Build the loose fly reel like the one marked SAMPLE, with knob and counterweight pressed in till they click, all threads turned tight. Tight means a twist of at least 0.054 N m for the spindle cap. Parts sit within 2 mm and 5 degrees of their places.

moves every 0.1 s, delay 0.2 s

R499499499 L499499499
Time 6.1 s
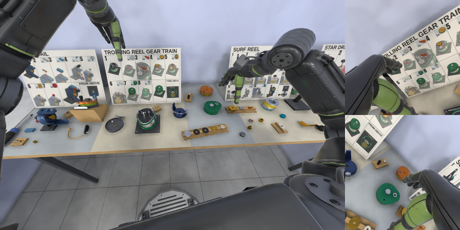C549 R557576348500600500480500598096t515488623i521606624m504606625r487607622l472604602e616567288 L451544367500600500520500402096t515512623i521394624m504394625r487393622l472396602e410533294

hold
Ri501500500r500489501l500498501
Ri502500500m501500500r500458494l502476507
Rm502500500r502436467l506446496
Rm502500500r503448447l507439468
Ri501500500r502476456l504462454
Rl502488463 L499499498
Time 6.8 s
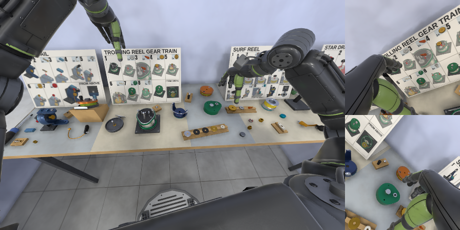C549 R557576348500600500480500598096t515488623i523605624m505606625r488563614l474578609e616568288 L451544367500600500520500402096t515512623i521394624m504394625r487393622l472396602e410533294

Rl500500483
Rr500501495l501500495
R499500503500501500500r500501496 L497499495
R499502509500502500500l500500499 L493499490
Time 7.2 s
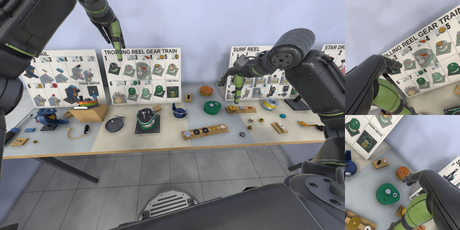C549 R557576348500600500480500598096t515488623i524605624m506606625r490539571l478539563e616568288 L451544367500600500520500402096t515512623i521394624m504394625r487393622l472396602e409533294

R499505521500504500500l500500499 L486499481
R498509534501507500500 L479499471
R497512546501510500500 L472499462
R498515554500512499500 L468499455e460500470
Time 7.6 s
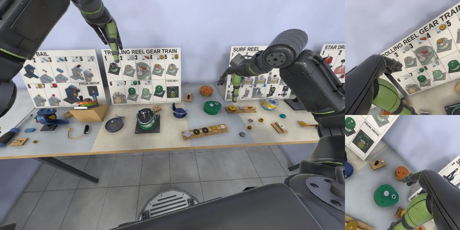C549 R557578353500600500483500599096t515488623i524605624m506606625r490540567l478539560e614569291 L448544363500600500520500402096t515512623i521394624m504394625r487393622l472396602e405534292

R498517558501512499500 L466499452e457491459
R498517559501512500500 L465498450e460494456
R499519557501512500500 L466498450e466502459
R499523555502512499500 L466498451
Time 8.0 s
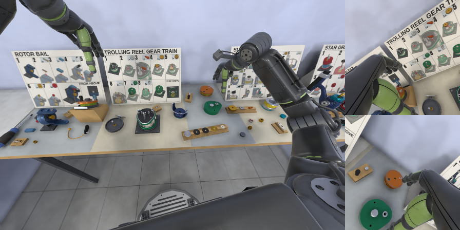C549 R557585376500600499499501600096t515488623i524605624m506606625r490540566l479539560e602574303 L435544345500600501521501402096t515512623i521394624m504394625r487393622l472396602e388535278

R499527548502510499500 L468499454
R499528539502507500500 L472499459
R500524528502505500500 L479499469
R501517517 L486499479
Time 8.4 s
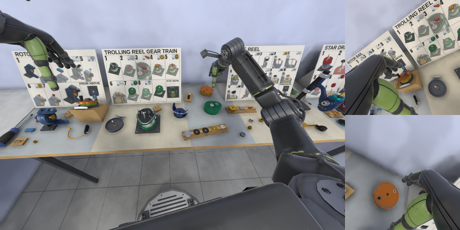C549 R557595400500600499516501599096t515488623i524605624m506606625r490540566l479539560e588576314 L420544324500600501521501402096t515512623i521394624m504394625r487393622l472396602e374537260

R501509508501501500500 L493498489
R501504502 L498498495
hold
hold
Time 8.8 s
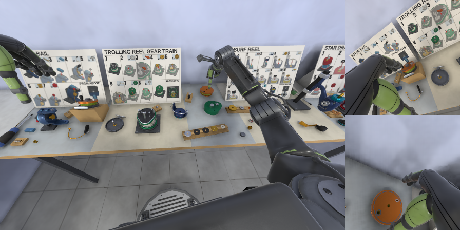C549 R557603409500600500520500598096t515488623i524605624m506606625r490540566l479539560e581577317 L413544315500600501521501402096t515512623i521394624m504394625r487393622l472396602e369540251

hold
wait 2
R500497498 L501498498
hold
hold
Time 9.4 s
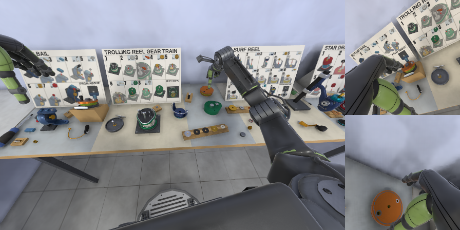C549 R557604409500600500520500598096t515488623i524605624m506606625r490540566l479539560e581577317 L413544315500600500521500402096t515512623i521394624m504394625r487393622l472396602e369539251

hold
R500502499
R500507499
R500514498
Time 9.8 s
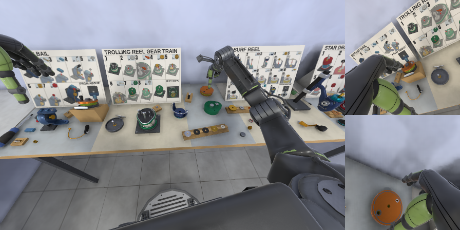C549 R557603409500600500520500598096t515488623i524605624m506606625r490540566l479539560e581577317 L413543314500600500521500402096t515512623i521394624m504394625r487393622l472396602e369539251

R499519498
R499521498
R500520499
R500517499
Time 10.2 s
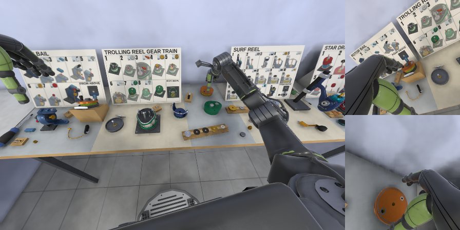C549 R556610408500600500520500598096t515488623i524605624m506606625r490540566l479539560e581580316 L413543314500600500521500402096t515512623i521394624m504394625r487393622l472396602e369539251

R500512499
R501507499
R501503499
R500501499
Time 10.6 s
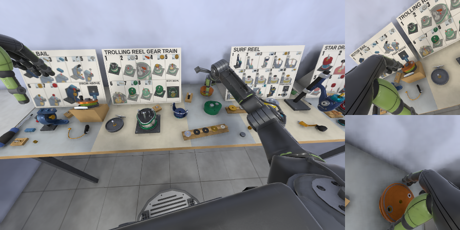C549 R556618408500600500520500598096t515488623i524605624m506606625r490540566l479539560e581583315 L413543314500600500521500402096t515512623i521394624m504394625r487393622l472396602e369539251

hold
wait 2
Rt500511501i500486501m500488500
hold
Rt500509501i500492500m500488500
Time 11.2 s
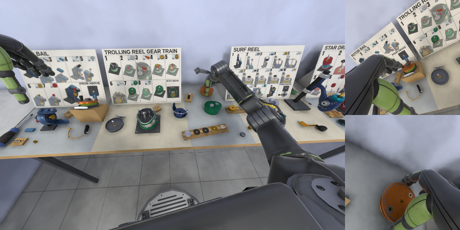C549 R556618408500600500520500598096t515488623i524605624m506606625r490540566l479539560e581584314 L413543314500600500521500402096t515512623i521394624m504394625r487393622l472396602e369539251

Rt499500500i500505500m500495500
Rt500508501i500496500m500498500r500500499
Rt501522502i499489501m500492500r500500497l500501498
Rt502535499i499481500m500486499l501500497
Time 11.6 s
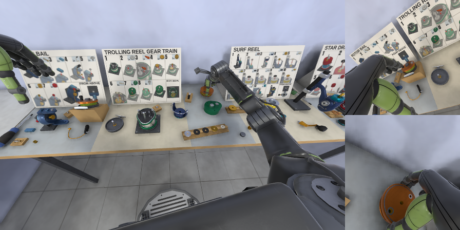C549 R556619408500600500520500598086t515495624i524597625m506595625r490540566l479539560e581584314 L413543314500600500521500402096t515512623i521394624m504394625r487393622l472396602e369539251

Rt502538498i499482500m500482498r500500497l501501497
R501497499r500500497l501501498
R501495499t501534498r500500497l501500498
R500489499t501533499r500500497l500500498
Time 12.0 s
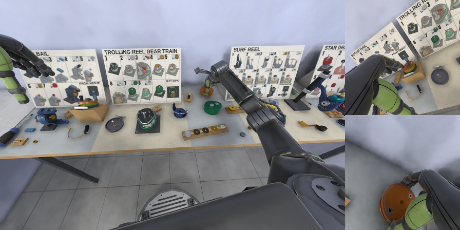C549 R556619408500600500520500598081t515499625i524594625m506595625r490540564l479539557e581584314 L413543314500600500521500402096t515512623i521394624m504394625r487393622l472396602e369539251

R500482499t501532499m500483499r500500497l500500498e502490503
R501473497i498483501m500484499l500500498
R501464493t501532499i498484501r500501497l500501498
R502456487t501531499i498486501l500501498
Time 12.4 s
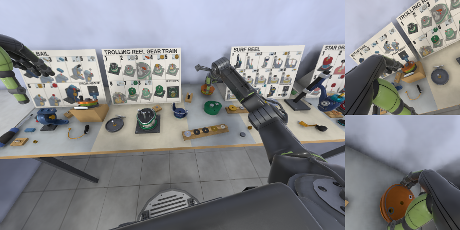C549 R557613408500600500521500598080t515499625i525593625m506595625r490540560l479540554e582582315 L413543314500600500520500402096t515512623i521394624m504394625r487393622l472396602e369539251

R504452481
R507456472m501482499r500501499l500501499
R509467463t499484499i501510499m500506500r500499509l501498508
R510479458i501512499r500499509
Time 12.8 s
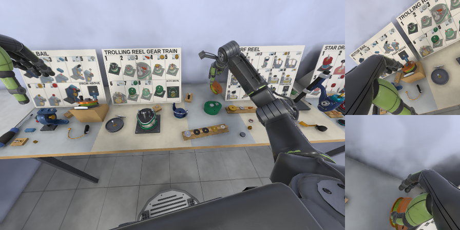C549 R557597403500600501520499598050t516519625i523582626m506585625r490541557l478541552e586576315 L413543314500600500521500402096t515512623i521394624m504394625r487393622l472396602e369539251

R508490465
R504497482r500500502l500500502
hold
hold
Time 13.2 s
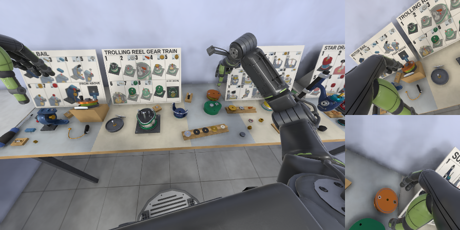C549 R561587387500600501521499598071t515504624i524591625m506591625r490540566l479539560e596575309 L413543315500600500521500402096t515512623i521394624m504394625r487393622l472396602e369539251

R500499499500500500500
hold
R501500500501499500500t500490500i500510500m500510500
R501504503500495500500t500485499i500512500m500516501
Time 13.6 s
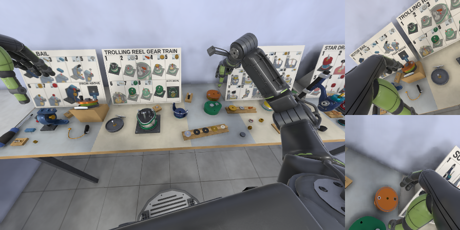C549 R561587387500600501521499598073t515503624i524591625m506591625r490540566l479539560e597575308 L413544315500600500521500402096t515512623i521394624m504394625r487393622l472396602e369539251

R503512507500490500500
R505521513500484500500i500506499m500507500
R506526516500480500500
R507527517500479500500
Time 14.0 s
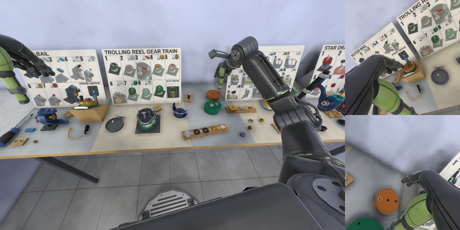C549 R562590389500600501513499599096t515489623i524603625m506605626r490540566l479539560e597576307 L413543315500600500521500402096t515512623i521394624m504394625r487393622l472396602e369539251

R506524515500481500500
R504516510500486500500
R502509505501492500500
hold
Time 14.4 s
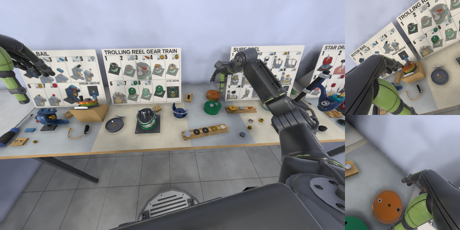C549 R565602397500600499480501598096t515488623i524604625m506607625r490540566l479539560e597579306 L413543315500600500521500402096t515512623i521394624m504394625r487393622l472396602e369539251

R500500500
hold
hold
hold
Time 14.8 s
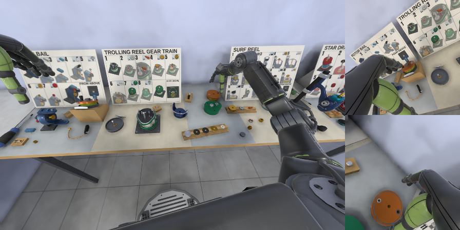C549 R565604398500600500476500597096t515488623i524604625m506607625r490540566l479539560e596579307 L413543315500600500521500402096t515512623i521394624m504394625r487393622l472396602e369539251

hold
R499499498
hold
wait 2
R500502499
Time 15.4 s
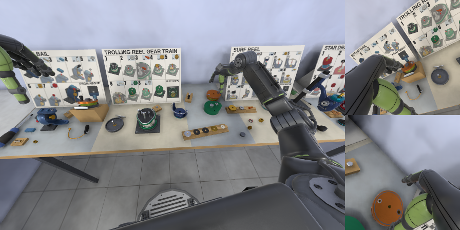C549 R565604398500600500476500597096t515488623i524604625m506607625r490540566l479539560e596580307 L413543315500600500521500402096t515512623i521394624m504394625r487393622l472396602e369539251

R500507499
R500513499
R500518498
R500521498
R500520499
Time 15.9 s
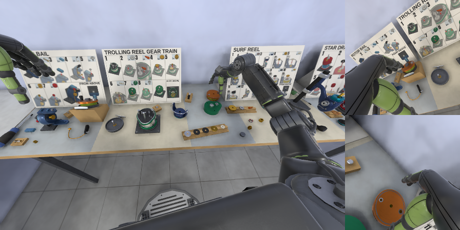C549 R565608398500600500476500597096t515488623i524604625m506607625r490540566l479539560e597581306 L413543315500600500521500402096t515512623i521394624m504394625r487393622l472396602e369539251

R500516499
R500511499
R500507499
R499504499
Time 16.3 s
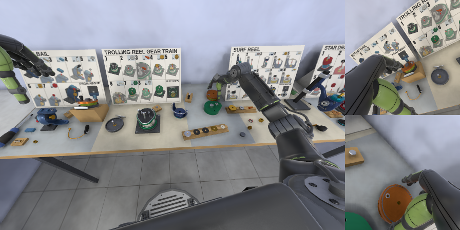C549 R565617397500600500476500597096t515488623i524604625m506607625r490540566l479539560e597584304 L413543315500600500521500402096t515512623i521394624m504394625r487393622l472396602e369539251

hold
hold
hold
Rt500511502i500488501m500488500
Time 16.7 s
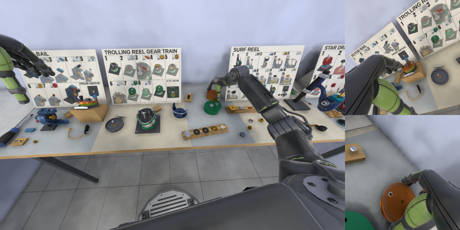C549 R565619397500600500476500597096t515488623i524604625m506607625r490540566l479539560e596585304 L413543315500600500521500402096t515512623i521394624m504394625r487393622l472396602e369539251

hold
Rt500510501i500489500m500489500
Rt500499500i500505500
Rt500506501i500499500m500498500
Rt501520502i499491501m500492500r500501498l500500498
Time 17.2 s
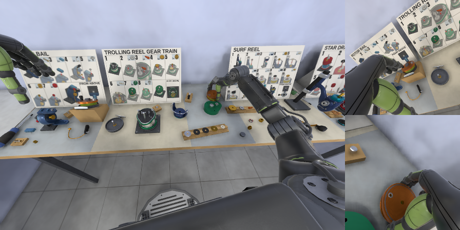C549 R565619397500600500476500597084t515496624i524595626m506596625r490540566l479539560e596585304 L413543315500600500521500402096t515512623i521394624m504394625r487393622l472396602e369539251

Rt501534501i499483501m500486499r500500497
Rt501535500i499484501m500483499r500500497l501500497
R500497499t501534499i499483500m500482498r500500497
R500495499r500500497l501501497
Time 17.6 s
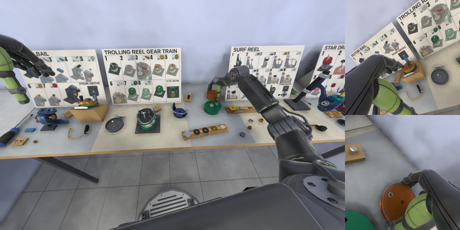C549 R565619397500600500476500597081t515499625i524595626m506596625r490540564l479539558e596585304 L413543315500600500521500402096t515512623i521394624m504394625r487393622l472396602e369539251

R500489499r500500497
R500481499r500500497l500500498
R500470498r500500497l500500498
R501458497
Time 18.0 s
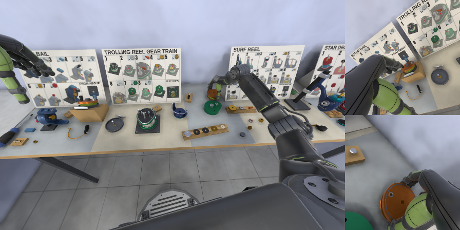C549 R565616397500600500476500597081t515499625i524594626m506595625r490540560l479540555e597585304 L413543315500600500521500402096t515512623i521394624m504394625r487393622l472396602e369539251

R502450495r500501498l500501498
R502446492
R502449488
R503459483r499501499l500501499e507482501
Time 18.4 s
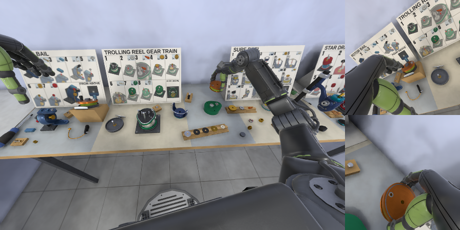C549 R565598396500600501476500597081t515499625i524594626m506595625r491540558l479540552e597579306 L413543314500600500521500402096t515512623i521394624m504394625r487393622l472396602e369539251

R504473482
R503486485
R502494490r500501499
R501497495
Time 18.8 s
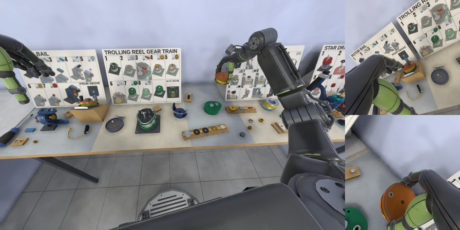C549 R567583389500600501476499597081t515499625i524594626m506595625r490541557l478541551e600572306 L413543315500600500521500402096t515512623i521394624m504394625r487393622l472396602e369539251

R500498498499500500500
hold
hold
B500503500
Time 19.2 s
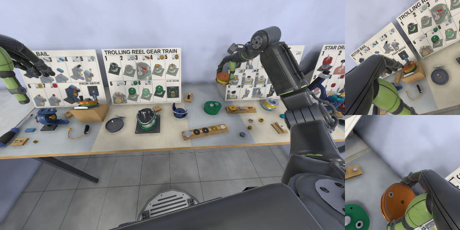C549 R567582388500600500476500597081t515499625i524594626m506595625r490542556l478541551e602572305 L413543315500600500521500402096t515512623i521394624m504394625r487393622l472396602e369539251

B502511500
B504523500
B506536500
B508546500
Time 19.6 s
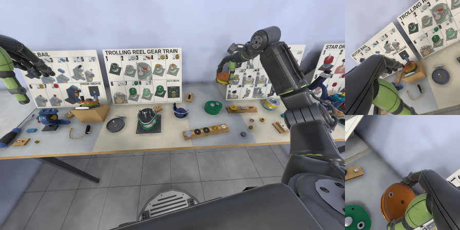C549 R566583388500600500476500597081t515499625i524594626m506595625r490542556l478541551e601572305 L413543315499600500520500402096t515512623i521394624m504394625r487393622l472396602e368539251

B509553500
B509558500
B510560500
B510560500
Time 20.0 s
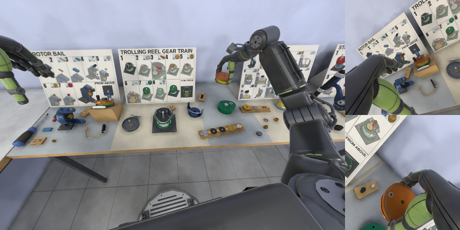C549 R566582388500600500476500597081t515499625i524594626m506595625r490542556l478541551e604572306 L413544315500600500521500402096t515512623i521394624m504394625r487393622l472396602e372540251

B509556500
B508551500
B507544500
B506534500
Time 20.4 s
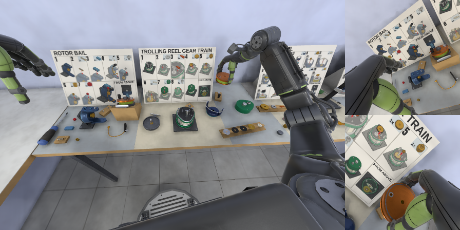C549 R567582388500600500476500597081t515499625i524594626m506595625r490542556l478541551e605572305 L413544315500600500520500402096t515512623i521394624m504394625r487393622l472396602e373539251

B504522500
B501510500
hold
hold
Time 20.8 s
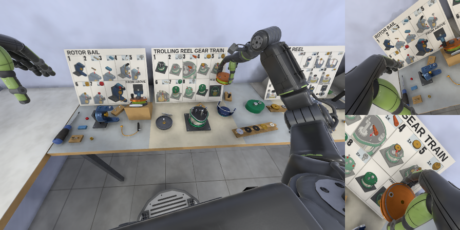C549 R568582388501600500476500597081t515499625i524594626m506595625r490542556l478541551e604572305 L414544315501600500521500402096t515512623i521394624m504394625r487393622l472396602e371539252

hold
hold
hold
hold
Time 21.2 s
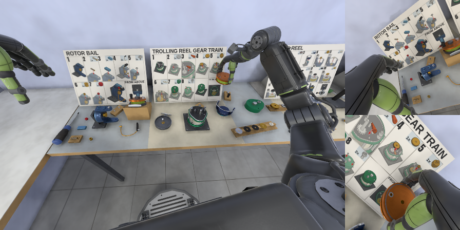C549 R567583388500600500476500597081t515499625i524594626m506595625r490542556l478541551e601572305 L413543315500600500521500402096t515512623i521394624m504394625r487393622l472396602e368539251

hold
hold
R494498496500501500500
R486498492500502500500
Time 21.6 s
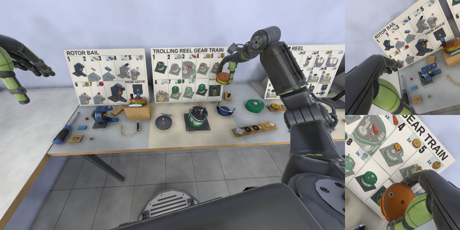C549 R567582388500600500476500597081t515499625i524594626m506595625r490542556l478541551e602572305 L413544315500600500521500402096t515512623i521394624m504394625r487393622l472396602e369539251

R474499485500504500500t500532499i498483501m501482499r500501500
R464499479500507500500
R455499475500508500500
R450498472500509500500
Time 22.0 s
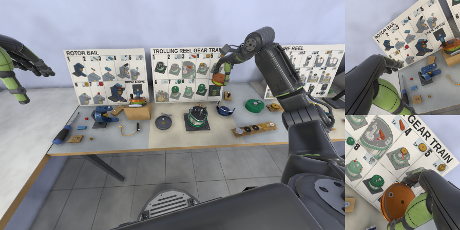C549 R561582384500600500479500598081t515499625i524594626m506595625r490542556l478541551e601573305 L413543315500600500521500402096t515512623i521394624m504394625r487393622l472396602e369539251

R447498471500509500500
R447498471499509500500e471502519
R447499471499509500500e472490520
R447498470500510500500t502532500i498483501e474477520
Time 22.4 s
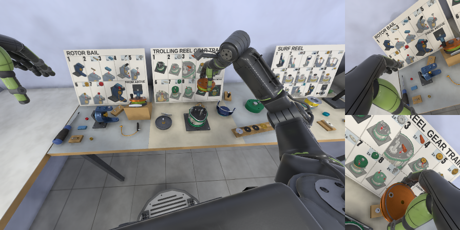C549 R536582372500600500494500600081t514499625i524594626m507595625r490543556l478541551e593576311 L413543315500600500521500402096t515512623i521394624m504394625r487393622l472396602e369539251

R448498470499510500500e473471520
R448499471499509500500e466468520
R451503472499509500500e463470517
R454507474500509501500e462473513
